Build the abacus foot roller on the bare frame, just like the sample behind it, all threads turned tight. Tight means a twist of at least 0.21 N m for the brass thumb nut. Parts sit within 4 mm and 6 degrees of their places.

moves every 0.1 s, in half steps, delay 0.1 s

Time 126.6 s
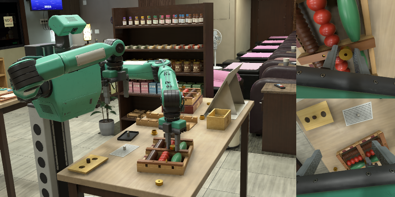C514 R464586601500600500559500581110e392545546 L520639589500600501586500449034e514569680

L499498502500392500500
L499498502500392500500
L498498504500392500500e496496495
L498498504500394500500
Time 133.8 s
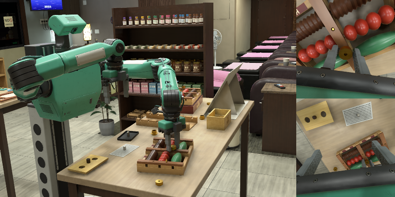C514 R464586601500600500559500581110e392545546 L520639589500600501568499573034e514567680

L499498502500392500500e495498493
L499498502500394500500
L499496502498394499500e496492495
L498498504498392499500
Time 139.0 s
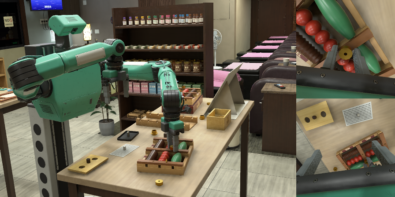C514 R464586601500600500559500581110e392544546 L520639589500600501560501420034e514570680

L499498502500392500500e494494490
L499500502500394500500
L499498502500394500500
L498498504500394500500e496496498
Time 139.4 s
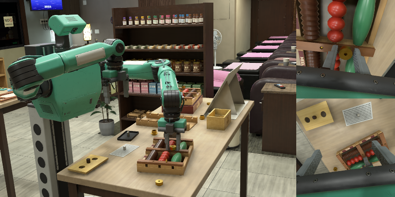C514 R464586601500600500559500581110e392544546 L520639589500600501599500486034e514569680

L500498504500392500500
L499498502498392499500
L499498502500394500500e495498493
L499498502500394500500
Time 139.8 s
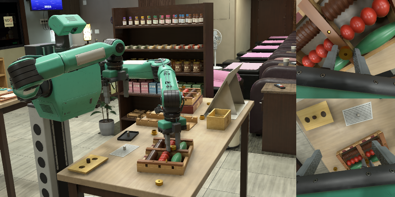C514 R464586601500600500559500581110e392544546 L520639589500600501580499561034e514568680

L499498502500392500500e495496493
L498498504500392500500
L499496502498394499500e496490495
L499498502498394499500
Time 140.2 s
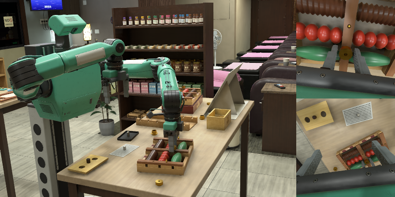C514 R464586601500600500559500581110e392544546 L520639589500600501513499599034e513566679

L499496502500394500500
L498498504500400500500e495496493
L498498504500436500500
hold
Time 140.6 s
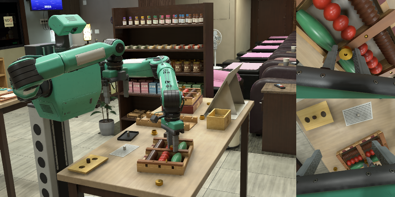C514 R464586601500600500559500581110e392544546 L520639589500600501444499583034e513564679

hold
L501498503
L501498503500500500466
hold
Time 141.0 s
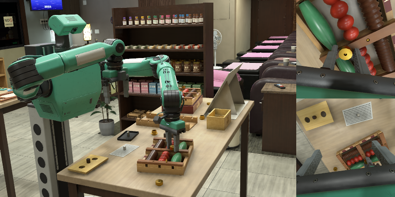C514 R464586601500600500559500581110e392544546 L520639589500600501441499580030e513564679

hold
hold
L499498502500508500500
L499498502500544500500
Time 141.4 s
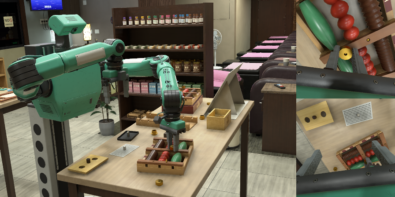C514 R464586601500600500559500581110e392544546 L520639589500600501442499582026e513564679

L499498502500584500500
L499498502500606500500e499514497
L498498504500610500500
L498498504500610500500e499510497
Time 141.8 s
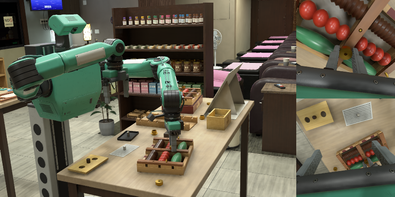C514 R464586601500600500559500581110e392544546 L520639589500600501508499600026e514566680

L498498504500608500500
L498498504500608500500e498510495
L498498504500610500500
L498498504500610500500
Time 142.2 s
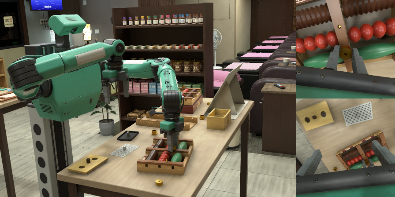C514 R464586601500600500559500581110e392544546 L520639589500600501577499564026e514568680

L498498504500604500500e498508492
L498498504502580501500
L498498504500554500500
L498498504500540500500
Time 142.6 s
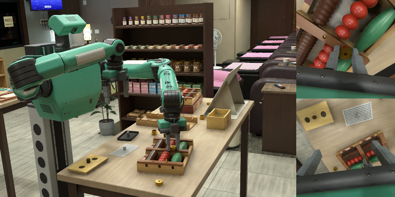C514 R464586601500600500559500581110e392544546 L520639589500600501600500510026e514569680

L498498504500536500500
L498498504500536500500
L498498504500540500500
L498498504500566500500e497502494
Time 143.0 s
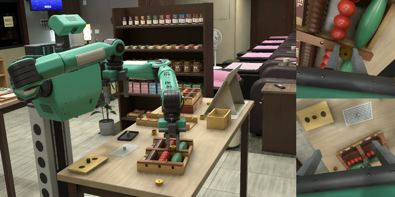C514 R464586601500600500559500581110e392544546 L520639589500600501598500482026e514570680

L498498504500592500500
L498498504500606500500
L500498504500604500500
Re502502501 L500498504500586500500e497506494
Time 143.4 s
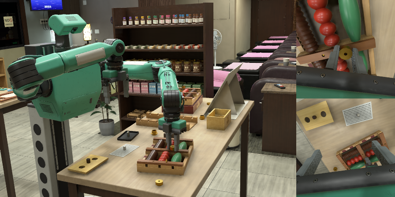C514 R464586601500600500559500581110e392544546 L520639589500600501562500422026e515571681

L500498504500566500500
L498498504500554500500
L498498504500550500500
L498498504500550500500
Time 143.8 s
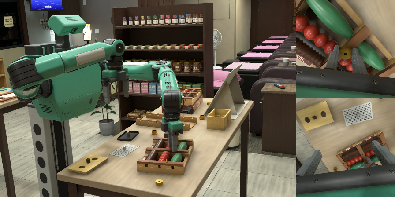C514 R464586601500600500559500581110e392544546 L520639589500600501524501403026e515571681

L500498504500550500500e497500494
L500498504500538500500
L501498503500526500500
L499498502500494500500
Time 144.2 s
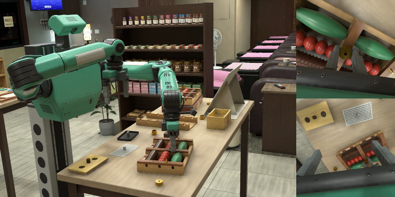C514 R464586601500600500559500581110e392544546 L520639589500600501496501400026e515571681

hold
hold
hold
hold
L498498504500512500500
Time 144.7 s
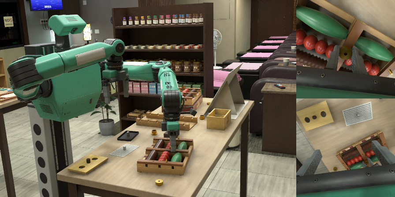C514 R464586601500600500559500581110e392544546 L520639589500600501502501400026e514571680

L498498504500522500500
L498498504500520500500
hold
hold
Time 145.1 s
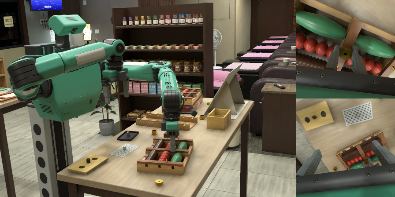C514 R464586601500600500559500581110e392544546 L520639589500600501493501400026e515572681

hold
hold
L499498502500502500518
hold
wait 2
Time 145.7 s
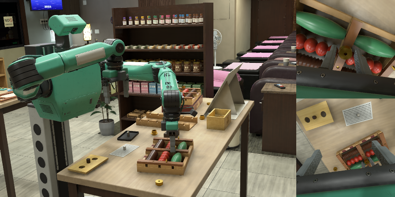C514 R464586601500600500559500581110e392544546 L520639589500600501492501400044e514572680

L500486504
L500464504
L504444518500490500500e507470513
L513438543500476500500e521460541
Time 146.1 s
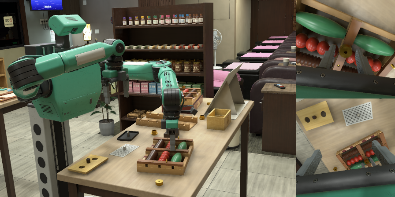C514 R464586601500600500559500581110e392544546 L520634589500600501492501400044e515568682

L525448571498466499500e535466565
L531470590500462500500e540480581
L533488598499462502500e540488590
L534496601499462502500
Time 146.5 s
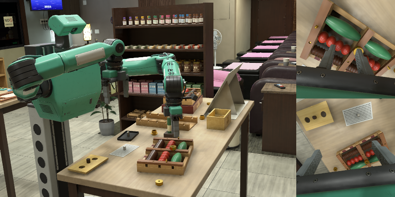C514 R464586601500600500559500581110e392544546 L525626604500600500517500401044e524562699

L534498601500462500500
L532498600502462501500
L532498600502464501500e518496592
L532498600502464501500e513494589
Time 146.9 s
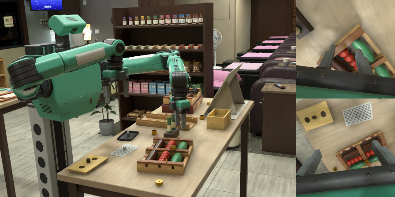C514 R464586601500600500559500581110e392544546 L532626625500600500544500410044e530561720

L532496600500462500500e509498587
L532498600500462500500e505500591
L532498600500462500500e501502587
L533498598502464501500e496502582
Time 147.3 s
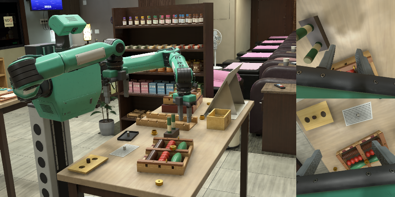C514 R464586602500600500559500581110e392544546 L540626646500600500567500426044e531560741

L533498598502464501500e492504587
L532498600500462500500e488506585
L532500600500462500500e485508583
L532498600500462500500e481504576
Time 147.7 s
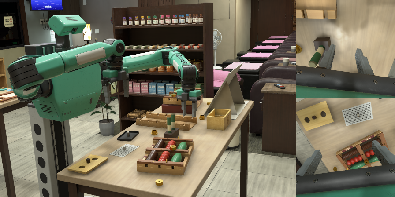C514 R464586602500600500559500581110e392544546 L547626667500600499585500447044e528561760

L532498600500462500500
L533498598500464500500
L532498597502464501500
L531498599502462501500
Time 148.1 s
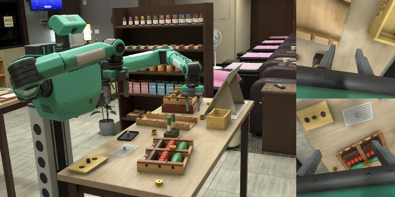C514 R464586602500600500559500581110e392544546 L554626688500600499596500472044e523563777

L531498599501462498500
L532498600501462498500e467508560
L532496597500464500500e470508552
L532496597500464500500e470510547
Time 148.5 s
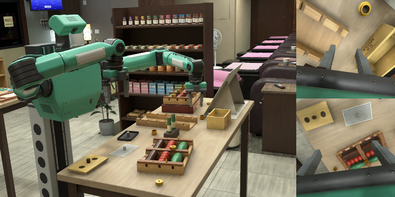C514 R464586602500600500559500581110e392544546 L562626709500600499600500500044e515566792

L531498599500462500500e469512545
L531498599502462501500e469510540
L531498599503462499500
L532496597501462498500
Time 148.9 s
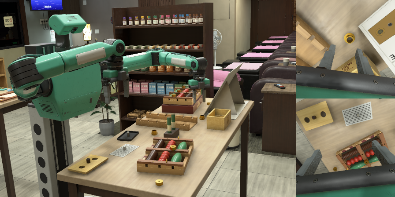C514 R464586602500600500559500581110e392544546 L569626730499600500596501527044e508568802

L532496597500464500500
L531498599500464500500
L531498599501462498500
L531496599501462498500
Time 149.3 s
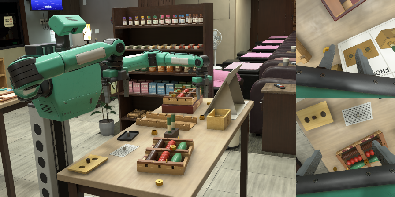C514 R464586602500600500559500581110e392544546 L576626751500600499585501553044e502571808

L530496596500462500500
L530496596500462500500
L531498599501462498500
L531498599501464498500
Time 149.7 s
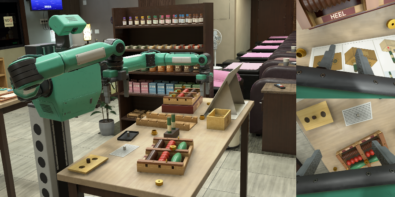C514 R464586602500600500559500581110e392544546 L583626772500600499567501574044e499572811

L530500596500464500500
L530506596502462501500
L528526583503462499500
L522554564501464498500
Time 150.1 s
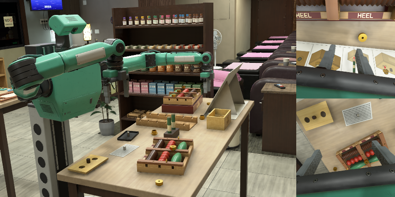C514 R464586602500600500559500581110e392544546 L590627792500600499544501590044e499572810

L512568541501468498500
Re505500503 L505564521501474498500e513500489
L499542506501482498500
hold
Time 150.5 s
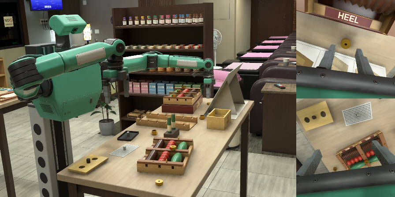C514 R464586602500600500559501581110e392544546 L593641800500600500523500597044e501573809

L496500498
L498496499
hold
hold
hold
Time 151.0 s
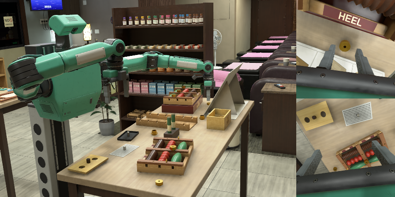C514 R464586602500600500559500581110e392544546 L593642800500600500522500598044e501573809

L496496495
hold
hold
hold
L498506499
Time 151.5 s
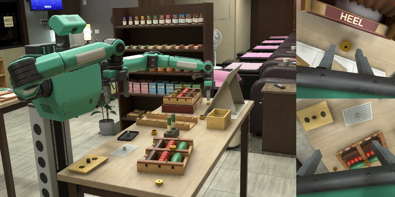C514 R464586602500600500559500581110e392544546 L593642800500600500522500598044e501573809

L500516500
L500524500
L498528499499500502500
L498524499
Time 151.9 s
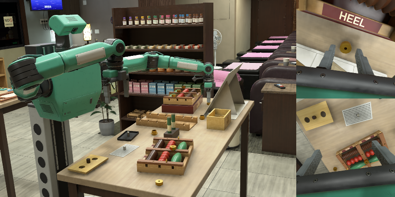C514 R464586602500600500559500581110e392544546 L593647800500600500522500598044e502574808

L497518501
L496508500
hold
hold
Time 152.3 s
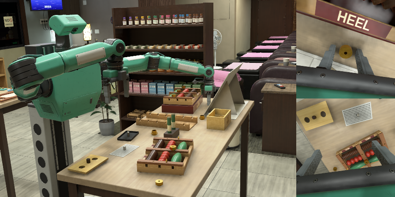C514 R464586602500600500559500581110e392544546 L593650800499600500522501598044e503574807

L498496499
L498496499500502500460
L498498499500502500460
L497498501501500498469
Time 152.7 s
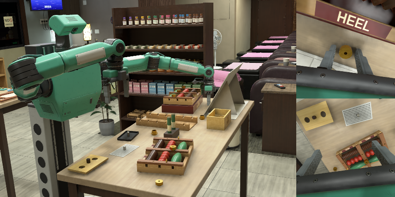C514 R464586602500600500559500581110e392544546 L593650800499600499522501597026e503574807

hold
L497494501
L496474498500498500500
L496448495500494500500
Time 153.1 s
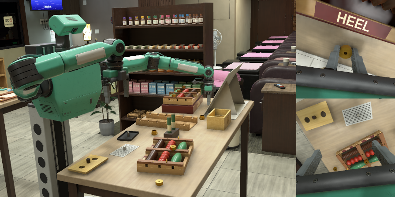C514 R464586602500600500559500581110e392544546 L593650800500600500522500598026e502574808

L490422481500490500500
L482410463500486500500
L475426434500484500500
L468454412500482500500
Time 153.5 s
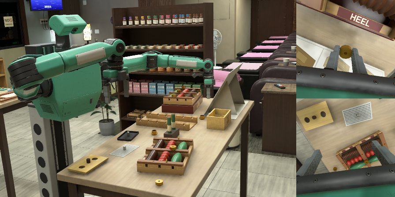C514 R464586602500600500559500581110e392544546 L591634794500600500514500599026e499573811

L464480399500482500500
L462492395498482499500
L461496392497484501500
L459498391497484501500
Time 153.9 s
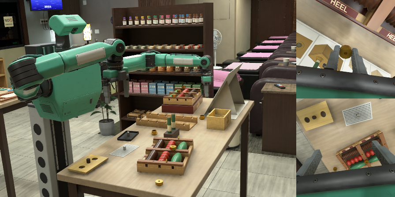C514 R464586602500600500559500581110e392544546 L584631773501600500501500600026e499573811

Re502500501 L459500391500484500500e519488481
L461498392500482500500
L461494392498482499500
L460498394497482501500
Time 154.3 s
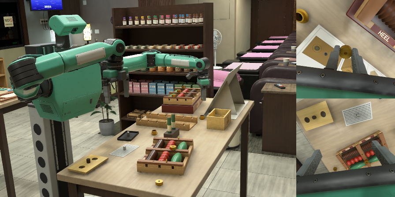C514 R464586602500600500559500581110e392544546 L576631750501600501488499599026e503571807

L460500394499484502500
L460498394500484500500
L461498392498482499500
L461496392498482499500e541484445
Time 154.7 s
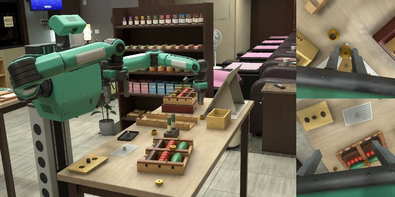C514 R464586602500600500559500581110e392544546 L568631728501600501476499597026e510569799

L460498394500484500500e541478441
L460496394500484500500
L461498392497482501500
L460498394497482501500
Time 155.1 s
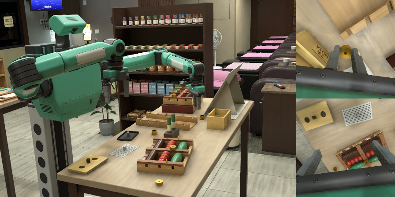C514 R464586602500600500559500581110e392544546 L560631705501600501464499593026e519565785

L460498394500482500500
L458496393500484500500e537484411
L459496391500484500500e533484411
L460496394498482499500e529490404
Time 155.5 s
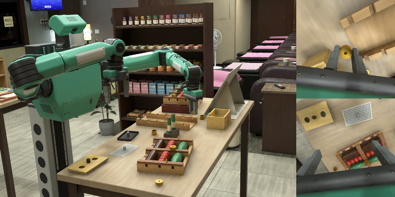C514 R464586602500600500559500581110e392544546 L551631683500600501452499588026e526562768

L460498394498482499500e525494404
L460498394498484499500e521494400
L460498394500484500500e515494397
L459498396500484500500e510496398
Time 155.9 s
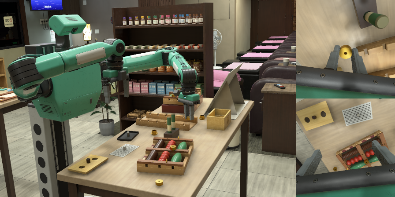C514 R464586602500600500559500581110e392544546 L544631660501600501441500581026e530561747

L460498394500482500500e505498395
L459498396498482499500e499500397
L459498396498484499500e493500396
L461496401498484499500
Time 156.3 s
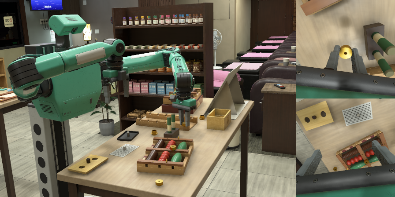C514 R464586602500600500559500581110e392544546 L535631637501600501431499572026e530560725

L469496419500486500500
L477498442500490500500
L487498470
hold
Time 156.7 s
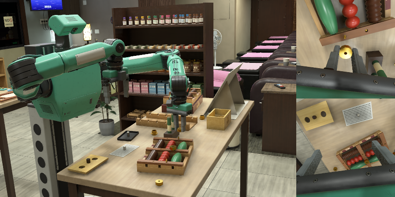C514 R464586601500600500559500581110e392544546 L530631621500600502425499566026e528561712

hold
L501498503
hold
L496502498
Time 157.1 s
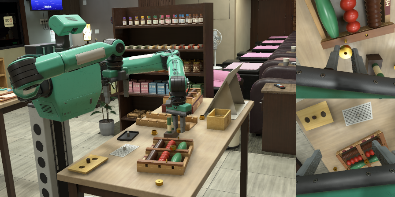C514 R464586602500600500559500581110e392544546 L530631621501600501425499566026e528561712

L493504496
L494506494
L494506494497498501500
L494508494
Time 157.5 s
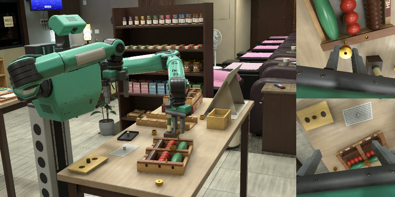C514 R464586601500600500559500581110e392544546 L529632620500600501425499566026e528562711

L496508495
L496508498
L497508501
L498510504
